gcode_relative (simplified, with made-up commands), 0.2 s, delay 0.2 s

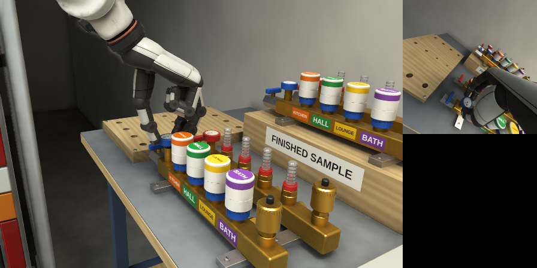R 537 -139 964, 0 0 -100, 98 -19 0, 29, tips 22 41 176, 35 92 178, 9 91 178, -14 61 79, -31 59 72. Base. Camera 153 -672 1202, 62 70 -34, 75 -66 2

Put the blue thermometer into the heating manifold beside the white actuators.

G91 G1 X-0.2 Y0.7 Z-4.4 A0.0 B0.0 C0.0 S14.6
